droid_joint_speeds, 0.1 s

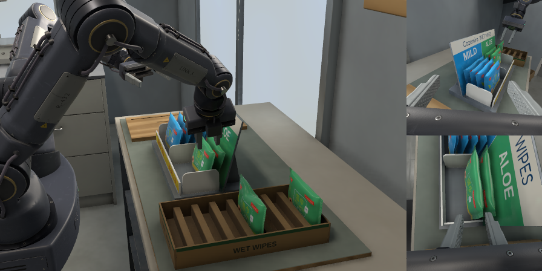R joints 1 35 20 97 -4 42 105, 496 -20 172, 10 50 -86, 99 0 11, 34. L joints 79 45 40 72 32 88 61, 441 456 203, 46 -87 -19, -88 -47 0, 110. Torso joints 504. Base. Camera 234 -1009 611, 23 90 -38, 97 -25 -2

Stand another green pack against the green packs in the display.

[0.77, 0.03, 0.20, -0.18, 0.28, 0.47, -0.67, 0.69, 0.00, 0.00, 0.00, 0.00, 0.00, 0.00, 0.00, 0.00, -0.002, 0.000, 0.000, 0.00]
